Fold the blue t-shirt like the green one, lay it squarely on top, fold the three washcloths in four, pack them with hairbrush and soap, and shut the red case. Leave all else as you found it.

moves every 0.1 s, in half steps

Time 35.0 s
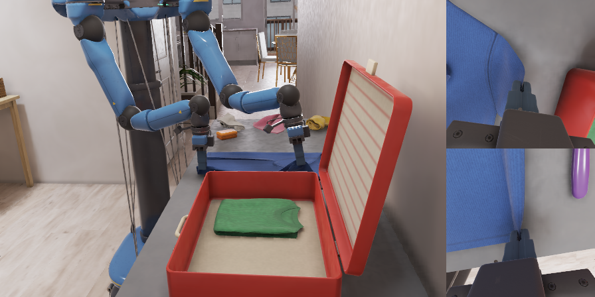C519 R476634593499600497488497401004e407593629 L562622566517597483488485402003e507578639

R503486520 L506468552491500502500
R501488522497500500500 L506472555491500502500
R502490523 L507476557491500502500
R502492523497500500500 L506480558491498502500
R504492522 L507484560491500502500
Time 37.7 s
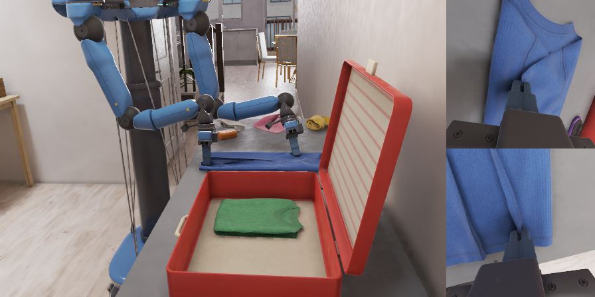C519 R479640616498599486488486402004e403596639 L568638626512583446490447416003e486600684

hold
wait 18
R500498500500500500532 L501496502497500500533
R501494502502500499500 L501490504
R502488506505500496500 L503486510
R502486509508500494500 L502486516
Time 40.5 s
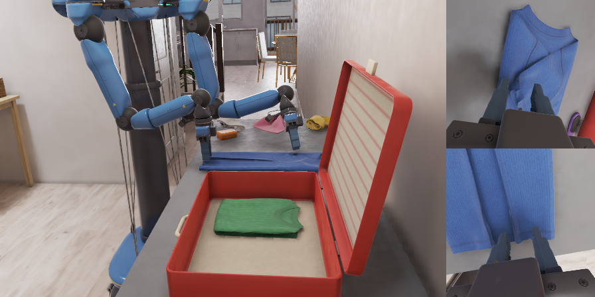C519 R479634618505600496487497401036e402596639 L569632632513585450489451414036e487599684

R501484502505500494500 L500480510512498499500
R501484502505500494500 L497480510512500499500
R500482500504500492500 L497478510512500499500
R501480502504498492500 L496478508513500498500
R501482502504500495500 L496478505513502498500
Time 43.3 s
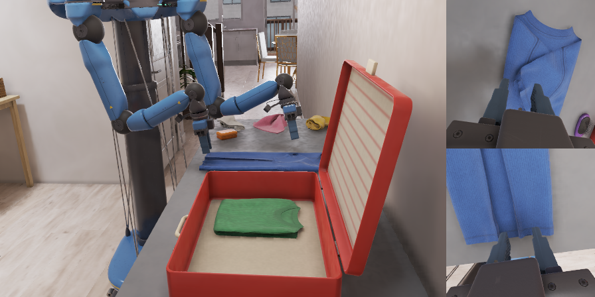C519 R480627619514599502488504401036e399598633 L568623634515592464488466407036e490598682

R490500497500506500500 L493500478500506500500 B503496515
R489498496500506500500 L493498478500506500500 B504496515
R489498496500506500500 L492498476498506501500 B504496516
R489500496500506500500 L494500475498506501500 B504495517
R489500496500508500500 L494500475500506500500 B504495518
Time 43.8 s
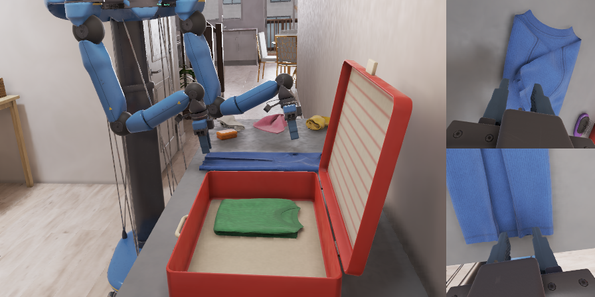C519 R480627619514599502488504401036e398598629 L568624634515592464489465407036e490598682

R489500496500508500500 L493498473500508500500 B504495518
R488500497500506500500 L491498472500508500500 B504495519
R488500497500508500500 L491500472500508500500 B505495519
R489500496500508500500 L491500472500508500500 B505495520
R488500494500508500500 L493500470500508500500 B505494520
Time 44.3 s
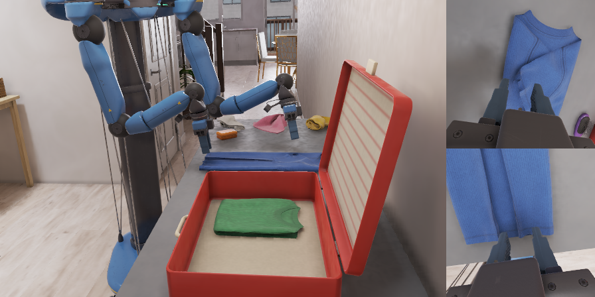C519 R480627619514599502488504401036e398599624 L568623635515592464489466407036e490597682

R486500495500508500500 L492500469500508500500 B505494521
R486500495500508500500 L489498468499508498500 B505494521
R486498495500508500500 L489498468499510498500 B505494522
R486498495500510500500 L491500467500510500500 B505494522
R485500493500510500500 L491500467500508500500 B505494523
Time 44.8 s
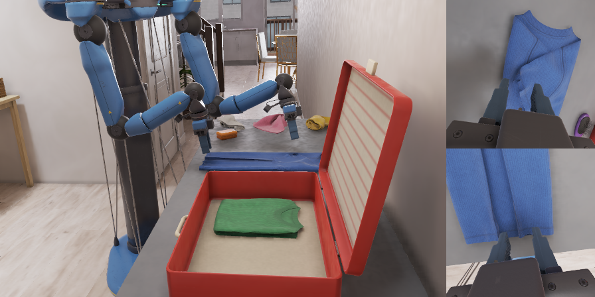C519 R480627619515599502488504401036e398600619 L568623634515592464488466407036e489597682

R485500493498510501500 L491500467500508500500 B505494523
R486500495498508501500 L489498466500510500500 B505494523
R486500495500508500500 L489498466498510501500 B506494523
R485500493500510500500 L489500466498510501500 B506493524
R485500493500510500500 L491500464500510500500 B505493524
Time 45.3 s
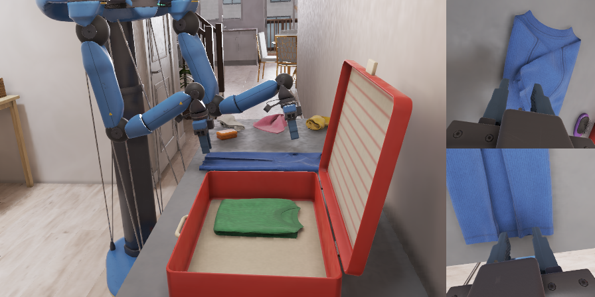C519 R480627619514599501488503401036e398600613 L568623635515592464489465407036e489596681

R485500493500510500500 L490500463500510500500 B505493524
R484500495500510500500 L488498464500510500500 B506494524
R484500495500510500500 L489498466500510500500 B506494525
R486498495500510500500 L491500464500510500500 B506493525
R486500495500508500500 L491500464500510500500 B506493524
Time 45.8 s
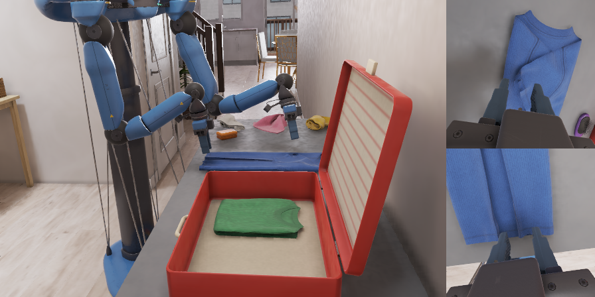C519 R480627619514599501487503401036e399600607 L568624635515592464488466407036e488595681

R485500493500510500500 L488498464500510500500 B506493524
R484500492500510500500 L488498464500508500500 B505493525
R485500493500510500500 L488500464500510500500 B505493525
R484500495500510500500 L489500466500510500500 B506494524
R485498496500510500500 L491498464500510500500 B506494524
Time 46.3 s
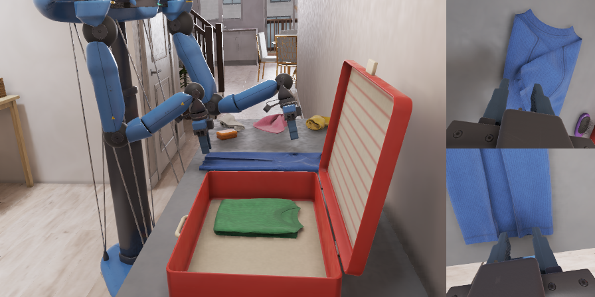C519 R480627618514599501487503401036e400601600 L568623635515592465489466407036e487594680

R486498495500510500500 L491500464500510500500 B506494524
R485500493500508500500 L491500464498510501500 B505493524
R485500493500508500500 L489500466497508500500 B505493524
R485500493500510500500 L489498466499508498500 B505493524
R484500495500510500500 L489498466500510500500 B506494523
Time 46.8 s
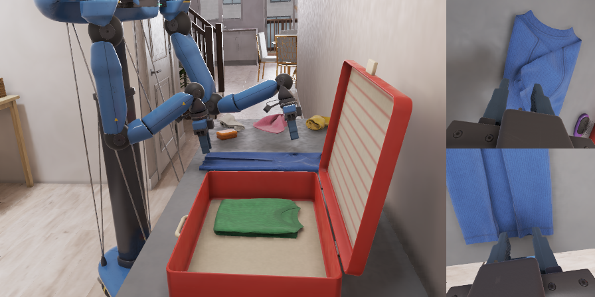C519 R480627619515599502488503401036e402601593 L568623635515592464489465407036e487594679

R486500495501508502500 L491500467500510500500 B506494523
R489500496501508502500 L491500467500508500500 B505494522
R486500495500510500500 L491500467500508500500 B505494522
R484500495500510500500 L489498468500510500500 B505494522
R486500495500508500500 L490498470500510500500 B505494522
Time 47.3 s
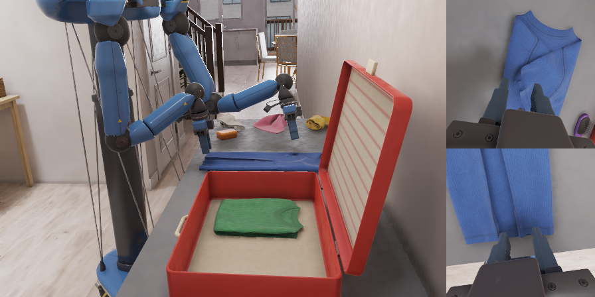C519 R480627619514599502487504401036e405600586 L568623635515592464489466407036e486593678

R488498494500508500500 L493500470500508500500 B505494521
R488498494500508500500 L492500469500508500500 B505495520
R489500496500508500500 L491500472500508500500 B505495519
R488500497500508500500 L493500473500508500500 B504495519
R488500497500506500500 L493498473500508500500 B504495519
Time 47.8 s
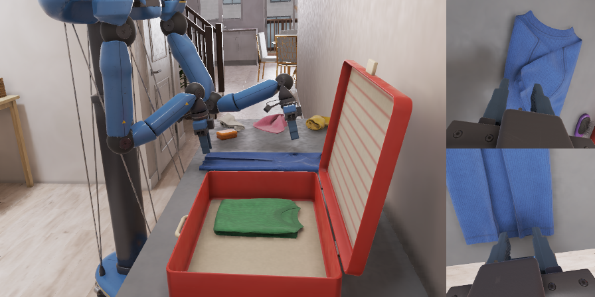C519 R480627619514599502488504401036e408600580 L568624635515592464489466407036e486592677

R489500496500506500500 L493498473500506500500 B504495518
R489500496500508500500 L493498473500506500500 B504495517
R489500496500506500500 L494500475498506501500 B504495517
R489500496500506500500 L492500476498506501500 B504495516
R490498497500506500500 L493500478500506500500 B504496516
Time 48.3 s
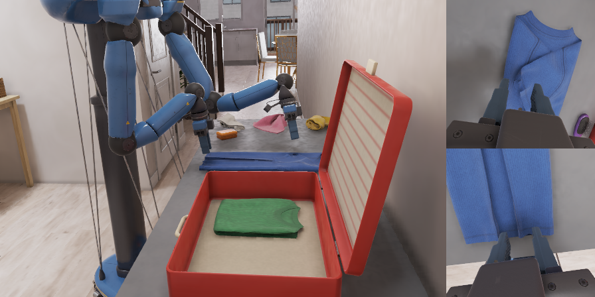C519 R480627619514599502488504401036e412600575 L568623635515592464489465407036e486591676

R490498497500506500500 L495500479500506500500 B503496515
R492500496500506500500 L493498480500506500500 B503496514
R492500496500506500500 L493498480500506500500 B503496513
R492500496500504500500 L496498481500506500500 B503497512
R493500498500504500500 L497500482 B503497511
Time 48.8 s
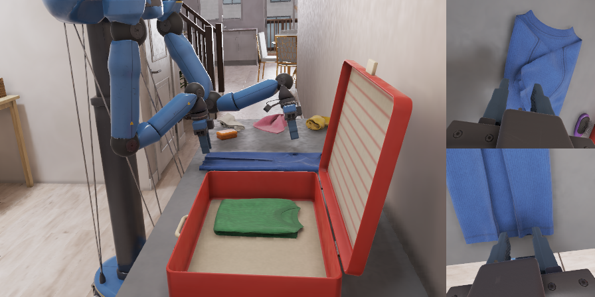C519 R480627618514599502488504401036e415599571 L568623635515592464489466407036e485591676

R494500499500504500500 L497500485500504500500 B502497511
R494500499500504500500 L495500486500504500500 B502497510
R493500498500504500500 L495498486499504498500 B502498509
R493498498500504500500 L496498488499504498500 B502498508
R496498498 L497500490 B502498508
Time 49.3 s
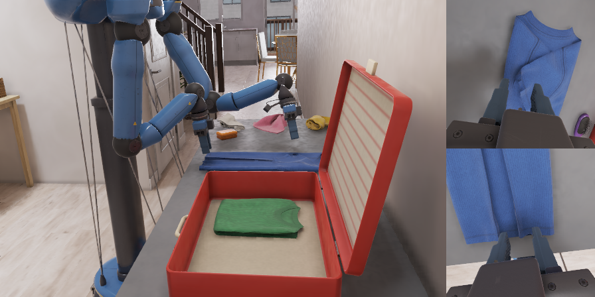C519 R480627619514599502488504401036e417599568 L568623635515592464489465407036e485591676

R496500498500502500500 L498500491500502500500 B502498507
R496500498 L498500491 B501498506
R497500500500502500500 L497500492500502500500 B501499504
R497500500 L496498495500502500500 B501499503
R497500500 L498498497 B501499503
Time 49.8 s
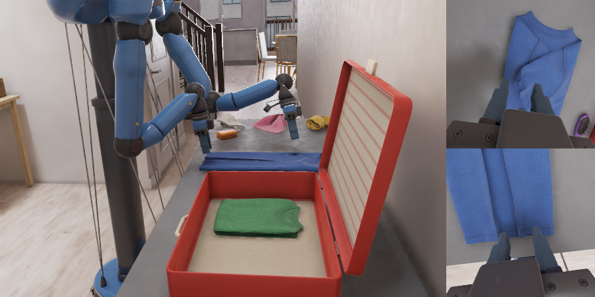C519 R480627619514599502488504401036e419599566 L568623635515592464489465407036e485591675

hold
R500500500500502500500 L500500497 B500500501
hold
L500500500500502500500
hold
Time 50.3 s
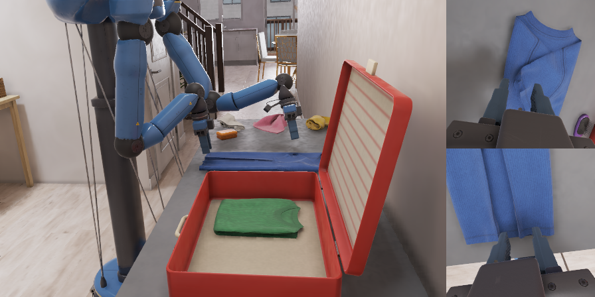C519 R480627619514599502488504401036e419599566 L568623635515592464489465407036e485590675

hold
R511500492499494498508 L501498502504506499508
R524500482496488498500 L502498506508514497500
R540498473494480499500 L503496508512524496500
R552498466493474498500 L504496509516530495500
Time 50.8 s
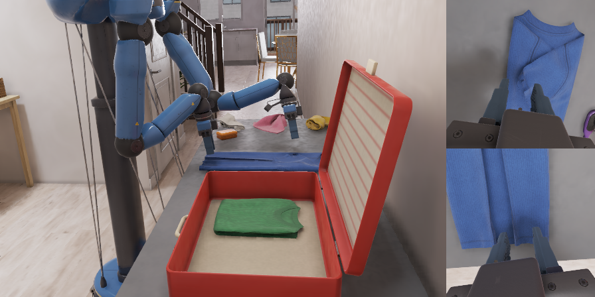C519 R485627615515599501497501400043e419599568 L569623636513594468478471407036e487589674

R558498464492472496500 L509494508515530494500
R559496466492472496500 L509494508515530494500
R561496468492472496500 L510494507518532494500
R565496470492472496500 L509496506518532494500
R566496471492474496500 L512494506516530495500
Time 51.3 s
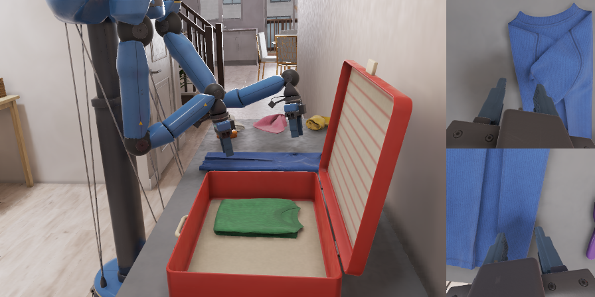C519 R502626606518598499524495403044e426600576 L571622638511597480449488415044e491586672

R565496474492472496500 L512494506516530495500
R567494476492472496500 L512494503517530493500
R569494476492472496500 L514496502517530493500
R570494481492472496500 L515496504516532495500
R573494484492472496500 L515494504516532495500
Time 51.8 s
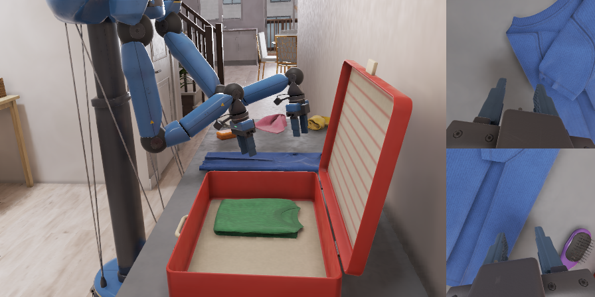C519 R522625599522598497549487414044e439600581 L575621639512599492426503433044e495583668

R572494487493472498500 L516494501514530495500
R574494490496472501500 L516496498512530499500
R576492491496468505500 L518494497508530501500
R576490491496466508500 L518494497505530504500
R578490492497466510500 L519496496502530506500
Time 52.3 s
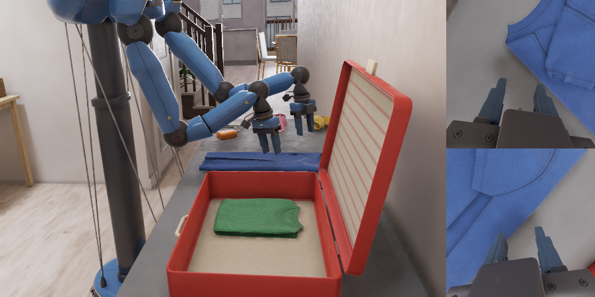C519 R543623596519598499573486433044e459596583 L580619639511599498409509458044e500579666

R580490491497466510500 L520496493502530506500
R581490492497466510500 L521494492504530505500
R581488492497468510500 L522494489502530503500
R584486493497468510500 L523496488501530504500
R585486494496466508500 L524496489502530506500
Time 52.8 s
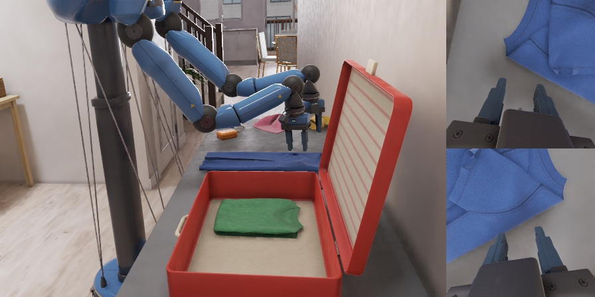C519 R566621594508600501591493460044e485583584 L586618636505600498401505487044e508570663

R586486496496466508500 L526494488504530505500
R586486496497468510500 L525496487504528505500
R572486497498474507500 L522496489502522503500
R552490499498482504500 L516496491501516502500
R527494500498490501500 L506496495501510502500
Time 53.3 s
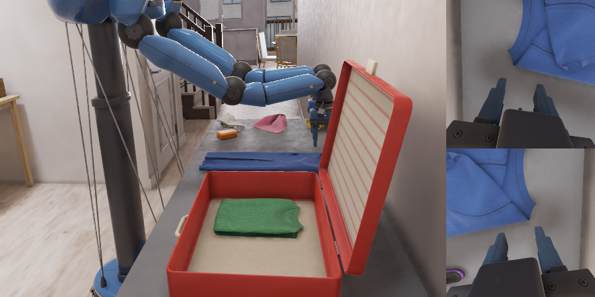C519 R587618593500600500599500486044e507560585 L593618633500600500401500511044e517558660

hold
hold
hold
L500502500
R500510500e500508500 L500510500e500510500
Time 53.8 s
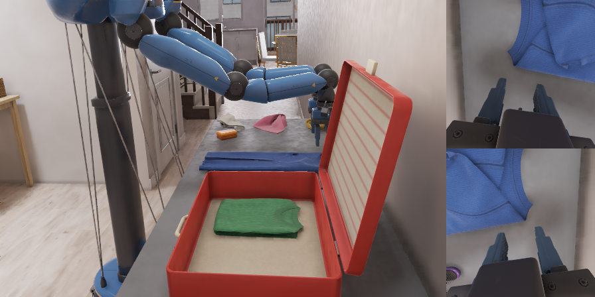C519 R588617593500600500599500488044e508559586 L593617633500600500401500512044e517557660

R500524500e500524500 L500522500e500526500
R498538501e500538500 L500538500e500538500
R500548500e500540500 L500548500e501542502
R500548500e502540499 L500548500e501540502
R500542500e502540499 L500542500e501540502
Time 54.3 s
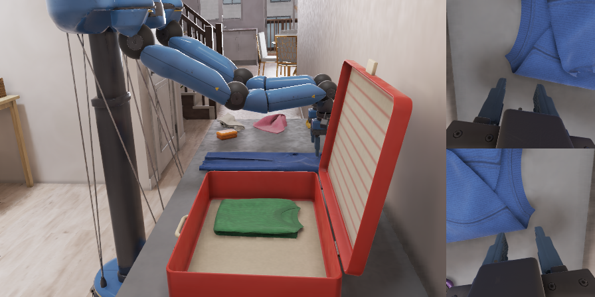C519 R588628593500600500599500488044e508568586 L593628633500600500401500512044e517566660

R498536501e500540500 L500534500e500542500
R500522500e500536500 L500522500e498538501
hold
hold
hold
